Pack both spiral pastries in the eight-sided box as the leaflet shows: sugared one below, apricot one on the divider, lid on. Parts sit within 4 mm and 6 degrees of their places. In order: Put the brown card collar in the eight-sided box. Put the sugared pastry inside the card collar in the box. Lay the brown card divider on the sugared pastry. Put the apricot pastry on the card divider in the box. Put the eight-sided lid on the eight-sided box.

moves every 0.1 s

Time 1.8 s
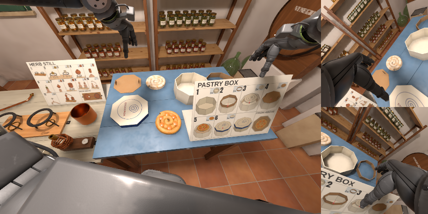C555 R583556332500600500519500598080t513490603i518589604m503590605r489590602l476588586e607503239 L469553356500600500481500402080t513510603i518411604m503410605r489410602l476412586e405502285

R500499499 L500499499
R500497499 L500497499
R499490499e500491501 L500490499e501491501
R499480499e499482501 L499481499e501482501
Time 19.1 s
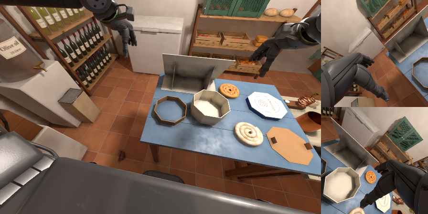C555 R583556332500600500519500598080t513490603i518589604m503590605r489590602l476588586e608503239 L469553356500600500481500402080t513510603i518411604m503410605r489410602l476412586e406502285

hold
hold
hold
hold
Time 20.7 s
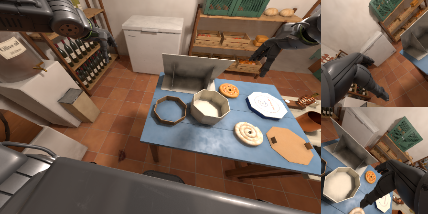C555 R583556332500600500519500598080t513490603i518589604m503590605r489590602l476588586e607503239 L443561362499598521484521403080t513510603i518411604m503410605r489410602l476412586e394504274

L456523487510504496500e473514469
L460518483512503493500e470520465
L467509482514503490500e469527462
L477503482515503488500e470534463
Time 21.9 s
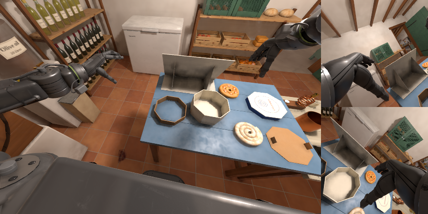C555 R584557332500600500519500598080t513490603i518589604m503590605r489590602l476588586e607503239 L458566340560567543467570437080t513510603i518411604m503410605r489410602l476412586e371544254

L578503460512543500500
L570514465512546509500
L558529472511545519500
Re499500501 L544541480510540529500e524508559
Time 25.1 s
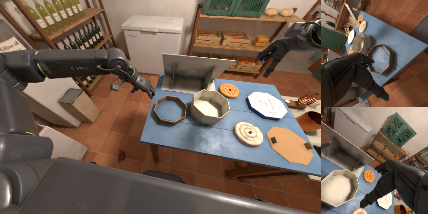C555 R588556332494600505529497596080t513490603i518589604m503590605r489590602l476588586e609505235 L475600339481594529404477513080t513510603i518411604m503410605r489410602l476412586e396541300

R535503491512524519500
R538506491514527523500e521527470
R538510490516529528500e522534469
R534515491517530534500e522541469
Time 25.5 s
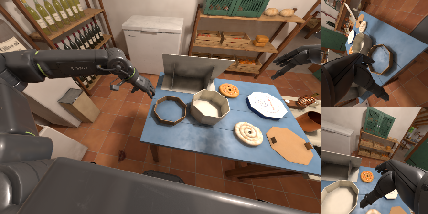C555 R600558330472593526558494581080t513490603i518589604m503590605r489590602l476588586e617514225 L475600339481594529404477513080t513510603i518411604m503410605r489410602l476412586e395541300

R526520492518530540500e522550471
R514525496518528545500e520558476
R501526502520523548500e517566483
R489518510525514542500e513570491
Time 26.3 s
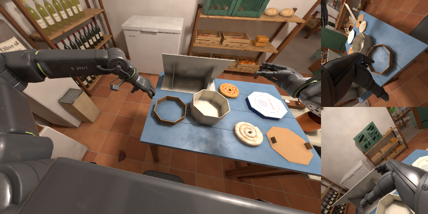C555 R591562337428518567569506572080t513490603i518589604m503590605r489590602l476588586e626556218 L475600340481594529404476513080t513510603i518411604m503410605r489410602l476412586e395541301

R421477505537467473500e498526533
R413485495536463466500e497516536
R407497485533460462500e496508540
R408511477530458458500
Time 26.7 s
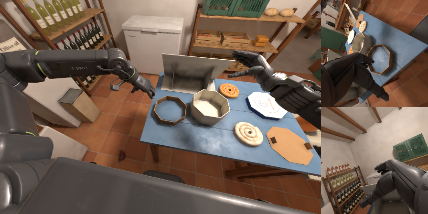C555 R560558335412527540524453585080t513490603i518589604m503590605r489590602l476588586e625563230 L475600339481594529404476513080t513510603i518411604m503410605r489410602l476412586e395541301

R415527471526458454500
R429540468522459451500
R447550469519461449500
R468556473516465447500
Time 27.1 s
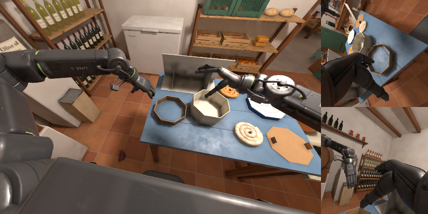C555 R536574324428568511453440564080t513490603i518589604m503590605r489590602l476588586e623559244 L475600339481594529404476513080t513510603i518411604m503410605r489410602l476412586e396541300

R489557479514470446500
R508553487513475447500
R522546494511480450500e491470521
R531537500510484453500e491470518
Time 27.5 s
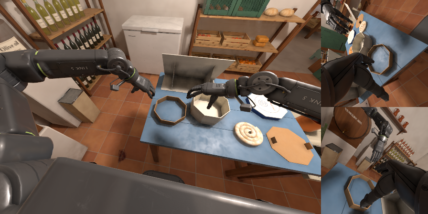C555 R539591320471595508413470539080t513490603i518589604m503590605r489590602l476588586e621550253 L475600339481594529404476513080t513510603i518411604m503410605r489410602l476412586e396541300

R536528504509488458500e492471513
R537518506508491463500e492474511
R534511507507494470500e493478508
R528505506505496476500e494484507
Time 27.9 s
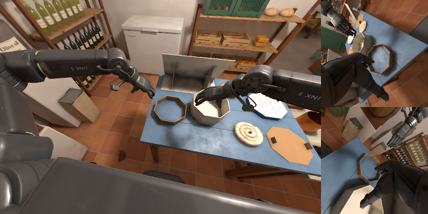C555 R554600322518597517404513526080t513490603i518589604m503590605r489590602l476588586e618541257 L475600339481594529404476513080t513510603i518411604m503410605r489410602l476412586e396541300

R519502504504497484500e495488505
R511500502502499491500
hold
hold
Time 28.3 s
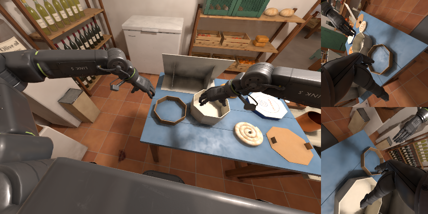C555 R558600323528594520406523525080t513490603i518589604m503590605r489590602l476588586e617538257 L475600339481594529404476513080t513510603i518411604m503410605r489410602l476412586e396541300

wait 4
R499499498
hold
hold
hold
R493505504t500502501i500498501m500497500r500497500l500498501 L504505502t500498501i500502501m500503500r500503500l500502501
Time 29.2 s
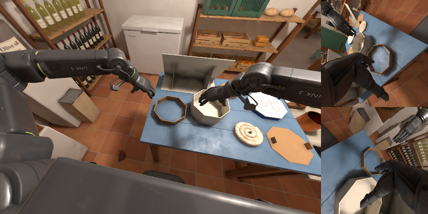C555 R558600323528594520406523525080t513490603i518589604m503590605r489590602l476588586e617538257 L475600339481594529404476513080t513510603i518411604m503410605r489410602l476412586e396541300

R486511509t500508501i500492501m500492500r500492500l500494503 L509512506500501500500t500492501i500508501m500508500r500508500l500506503
R476520517t500511501i500488501m500488500r500488500l500492504 L516520512t500489501i500512501m500512500r500512500l500508504
R468527523500501500500t500512500i500488500m500488500r500488500 L521527516500502500500t500488500i500512500m500512500r500512500
R463532528t500512500i500489500m500488500r500488500l501494503 L525531519t500488500i500511500m500512500r500512500l501506503
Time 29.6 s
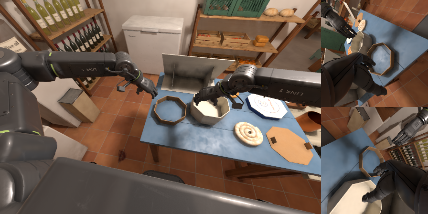C555 R551606328529594519406524526064t513501605i518577605m503578605r490578602l476580590e612539267 L480606343481594529404476514064t513499605i518423605m503422605r490422602l476420590e401543305

R461534529501502500500t500512500i500489500m500488500r500488500l501491502 L526534520501502499500t500488500i500511500m500512500r500512500l501509502
R466536524t500514500i500489500m500488500r500488500l500490502 L523537516t500486500i500511500m500512500r500512500l500510502
R474538517t500502500i500499500m500498500r500495500l500491500e473519529 L517539511t500498500i500501500m500502500r500505500l500509500
R484540509t501511498i500495499m500498499r500496500l499493499e479520521 L510541506t500489498i500505499m500502499r500505500l499507499
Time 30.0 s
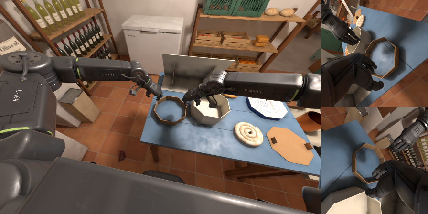C555 R541617337529594518407524527038t513514605i518565606m503565605r490565602l477569593e601544279 L487617349482594529404477515038t513486605i518435606m503435605r490435602l477431593e410549311

R493541503t499500500i500497500m500497500l499502499 L505540502t499500500i500503500m500503500r500502500l499498499
R498536500t500503500i500495500m500495500r500496500l500503499 L502536499t500497500i500505500m500505500r500503500l500497499e511517505
R500529499t500501500i500497500m500496500l500498499 L500529498500501500500i500503500m500504500r500502500l500502499
R500518498t501513498i500493499l500494499 L500518498t501487498i500507499l500506499
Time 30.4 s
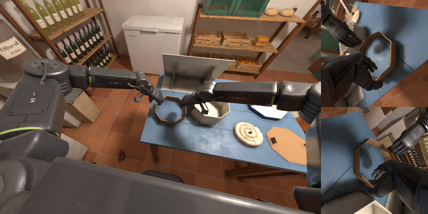C555 R538632339529594519407524527031t513517604i518561605m503561605r490561602l477566592e598551283 L489632350482594530404477516031t512483604i518439605m503439605r490439602l477434592e414555313

Rt500501500i500499500l500499500 Lt500499500i500501500l500501500
Rt500508498i500495499m500497499l500498500 Lt501492498i500505499m500503499l500502500
Rt499495501i500502500m500499500 Lt500505501i500498500m500501500
R500499499
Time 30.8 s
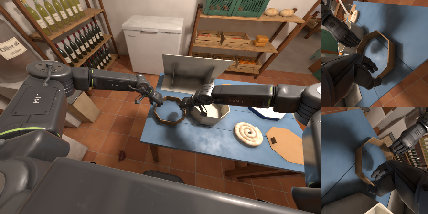C555 R538635338529594519407523527021t513524603i518557605m503559604r490560602l477563592e597552283 L489635350482594530404477516021t513476603i518444605m503441604r490439602l477437592e415557313

Ri500503501m500501501 Lm500499501
R500504499 L500504499
R500512499500501500500 L500512500
R501519499 L500518500
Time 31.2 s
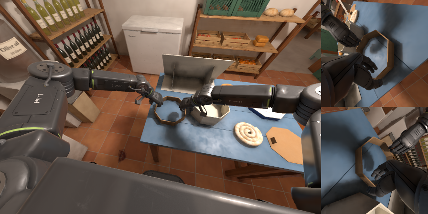C555 R538636339529594519407523528028t512519604i518560605m503560605r490560602l477562592e597553284 L489636350482594530404477516028t513481604i518441605m503440605r490439602l477438592e415558313

R501521499 L500521500
R503517499 L497518499
R507510497 L493511500
R510504496 L489504501
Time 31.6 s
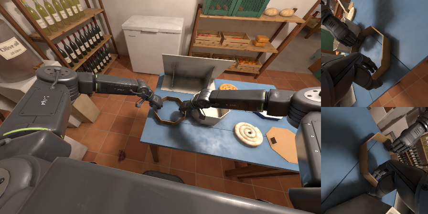C555 R539643338529594519407524528028t512519604i518560606m503560605r490560602l477562592e597557284 L488643350482594530404477516028t513481605i518441605m503440605r490439602l477438592e416561313

R511501496 L488500501
R510498496 L490497501
R507494497 L493494500i500502500
R505487498i500496499m500496499 L495486500m500504499
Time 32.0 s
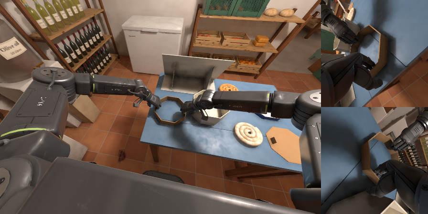C555 R542642338529594519407523528032t512519604i518564606m503564606r489563603l477562592e599557282 L486642351483594530404477517033t513481605i518436605m503436606r489436603l477438592e414561312

R504478499i500494499m500494498e505485497 L496477500i500506500m500507498r500505499
R504465499i500492499m500492498r500494499e506478496 L497465500i500508500m500508498e492480498
R504453498500501499500i500491499m500491498e509473492 L497453500i500509499m500509498r500507499
R511446498i500490498m500490498r500493498e513473487 L504446500i500510499m500510498
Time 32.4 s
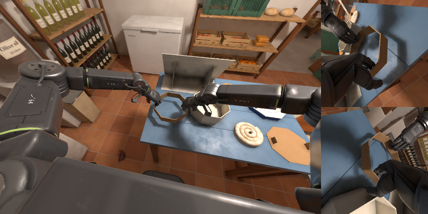C555 R542631338529594520407523528033t512519604i518565606m503565606r489564603l477562592e601550280 L486631351483594530404477517034t513481605i518435606m503435606r489436603l477438592e411554311

R525447498i500490498m500490498r500493498e518474480 L518447500500499501500i500511498m500511497r501508498
R543459499i500489498m501489497r501492498 L535458501i500512498
R560475500i500489498m501489497 L551474501500498501500m501512497r501508498
R570488500499500499500i500488498m501488497r501492499 L561487501i499513498m501512497r500508498
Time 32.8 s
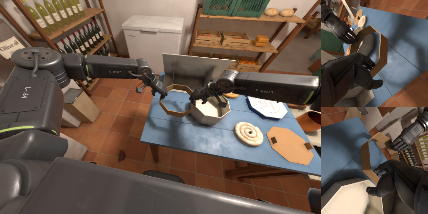C555 R553615338529594520407523528032t512519604i518564605m504564606r490563602l477562592e609543272 L497615351483594530404478516033t513481605i518436606m503436606r490437602l477438592e418547315

R575495500i499487498m500488497r500491499 L566494501m501513497r500509498
R576497500m500487497 L566497501i499513497
R576497499i499487498m500487497 L565497501i500513497m500513496r500509499
R575497499i500486497r500491498 L564498501501498500500i500514497m500513496e565503505
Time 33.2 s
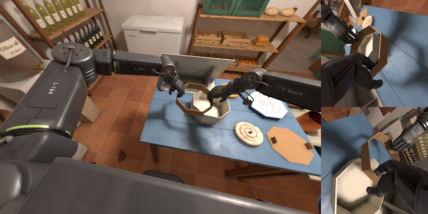C555 R576614338528594520406522527031t512519604i518563606m503563606r489562602l477562592e616546261 L521614351482594529404477516031t513481605i518438606m504438606r489439602l477438592e439548320

R574498499500500499500m500486496 L562497501m500513496
R566498499i499486497r501491498 L554498501m500514496r501509498
R555499499i499486497 L542499501i499514497
R538499498i499486497m501486496 L526500501
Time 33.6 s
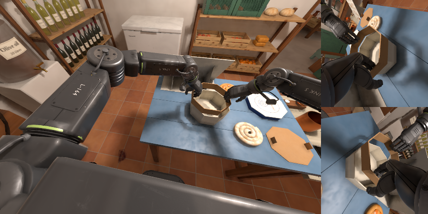C555 R597613339527594520406522526030t512519604i517562605m503562606r489561602l477562592e619549255 L542613351482594529404477515030t513481605i518438606m503439605r489439602l477438592e459550319

R522499498i500485497 Li500514497
L499500502i500514497
Rm500486495 Li500515496m501514495
Ri499485496
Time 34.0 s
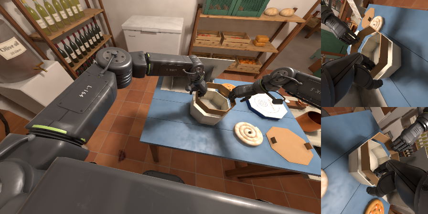C555 R601613339528594520406522526029t512519604i518561606m504561606r490560602l477562592e619549255 L546613351483594530404478515030t513481605i518439605m503439605r489440602l477438592e463550318

Rm500486495
R507501498499501499500 L493500502500498502500
R506502499494501502500 L492498503495498505500
R505503500490501504500 L491496504490498507500
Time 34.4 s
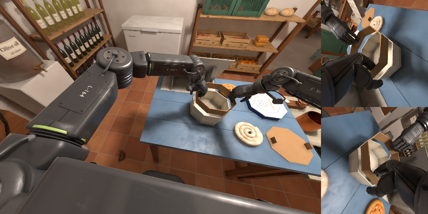C555 R601613339527595518406522525029t512519604i517560605m503560605r490560602l477562592e619549256 L547613350482594528404477515029t513481605i518440605m504439605r490440602l477438592e464550318

R505506500488501505500i500485496 L491498505489499508500m500514496r501507498
R505509500489501505500 L491502504490499507500
R506512499 L492507504494499505500i499515496e512513496
R507513499i500485496 L493510504497499503500m501514495e508516497
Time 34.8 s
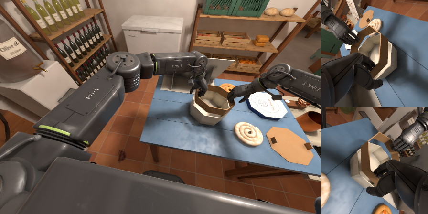C555 R601616339520598507404518522029t512519604i517560605m503560605r490560602l477562592e616551261 L546613351475595517406472518029t513481605i518440605m503440605r490440602l477438592e470553316

R509510501m501486495 L495509506e507515496
R510506504 L496506508r500506499e509512496
R510504504501501498500r500494499e496501507 L495506508502499500500m500514495e503510498
R509504502503501496500 L494507506504499499500e497510501
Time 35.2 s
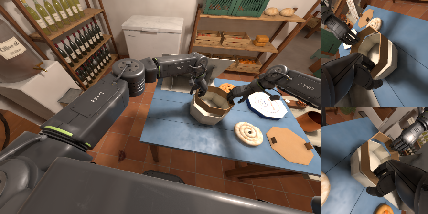C555 R602618341519598506404518522029t512519604i518560605m504560605r490560602l477562592e614552264 L547615352475596515406472519029t513481605i518440605m504440605r490440602l477438592e473557315

R507504499505501495500 L492509504505499498500r500506499
R505505497505502495500 L491510502506499497500
R505505496506502495500i499485496 L490510501507499497500i499516497
R505505495506501495500 L490511500507498497500
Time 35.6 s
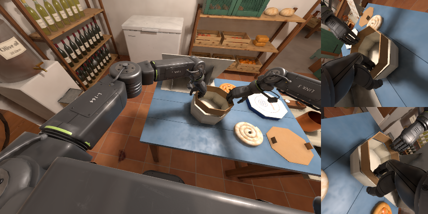C555 R602620341524596512405520524029t512519604i518560605m504560605r489560602l477562592e616552262 L547618353479595522405475517029t513481605i517440605m503440605r489440602l477438592e469559316

R505506495505501495500 L490511500506498498500
R505506495505501495500 L490511500505499498500i500516496r500505499
Rr501495499 L491508501
L491505502502499500500
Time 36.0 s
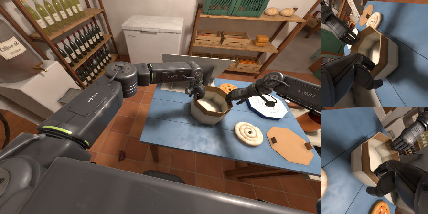C555 R602621341528594518406523525029t512519604i518560605m504560605r489560602l477562592e617552259 L547621352483595527404478515029t513481605i517440606m503440605r489440602l477438592e466560317

Li500516495m501515495
Lr501505499
hold
Rr500495499
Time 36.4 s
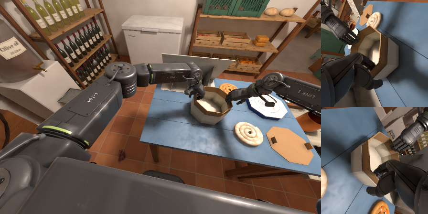C555 R602622341528594518406523525029t512519604i518560605m504560605r490560602l477562592e617552259 L547622352483595528404478515029t513481605i518440605m504440605r490440602l477438592e465560317

R506504498i500484496m500486496 L491505502
R506512498r500496499 L491513502
R506520498 L492521502
R507525498 L492526502
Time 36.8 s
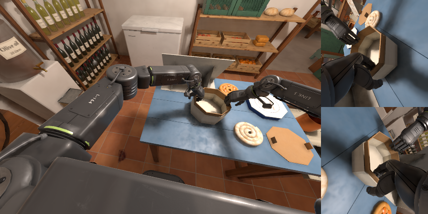C555 R602625341528594518406523525029t512519604i518560605m503560605r490560602l477562592e617553260 L547625352483595527404478515029t513481605i518440605m504440605r490440602l477438592e466562317

R507527498 L492528502m500514495r500504499
R506527498 L491528502
R506526498i499484495m500485495r500496499 L491528502
R506525498 L491526502501498501500m500514495
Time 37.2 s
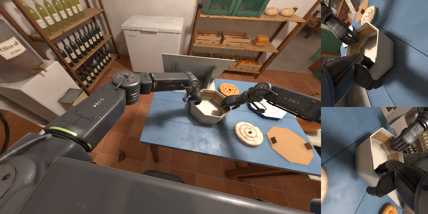C555 R602635341528594518406523525029t512519604i518560605m503560605r490560602l477562592e615557261 L547635352483595527404478515029t513481605i518440605m504440605r490440602l477438592e467567316

R507521498 L492522502
R507517498r500496499 L492518503m500514495r500503499
R507511497m501486495 L491513502
R506506497
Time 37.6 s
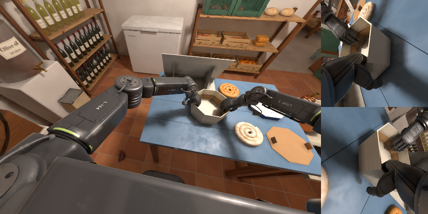C555 R602640341528594518406523525028t512519604i518560605m503560605r489560602l477562592e614561263 L547641352483595528403478514029t513481605i518440605m503440605r489440602l477438592e469571314

Ri499485496
Rm501486495
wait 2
R503500499t500494500i500491497m501492496r500503500l500506500 L496501502t500505500i499510497m500508496r501497500l500494500
R499500499t500489500i500498499m501499497r500509500l500511500 L500501501t500511500i499503498m500501497r501491500l500489500
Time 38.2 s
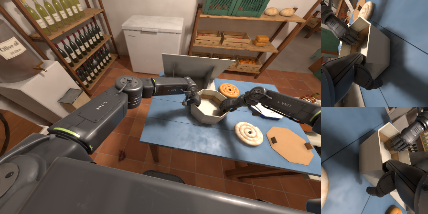C555 R602641341528594518406523525030t512518604i517560605m504560605r489560602l477563592e614561263 L547641352483594528403478514030t513482605i517440605m503440605r490439602l477437592e469571314

R496497500500500499500t501489500i500501500m501502498r500511500l501508500 L503498500t500511500i499499499m501498498r501488500l500489500e510505496
R493491500i499503500m500504499r500510500 L505492498i500497500m501496499r500490500e507504496
R493478500t500497500i499505500m500506501r500505500l500501500 L504479497i500495501m501493501r499495500e501501499
R495466500i500509501m499509502 L502466498i501491501m500491502r499499500e496493503
